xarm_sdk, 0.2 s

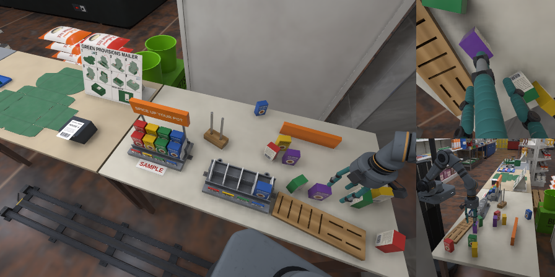R 492 -87 123, -1 1 -100, 93 37 -1, 62. Base. Camera 3 208 817, 50 31 -81, 52 -85 0
arm.set_servo_cartesian([492.4, -87.5, 123.5, -179.7, -0.5, 111.7])
arm.set_gripper_position(413)
base.move(0.0, 0.0, 0.0)

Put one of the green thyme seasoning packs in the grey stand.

arm.set_servo_cartesian([516.9, -136.1, 119.5, -179.8, -0.1, 107.7])
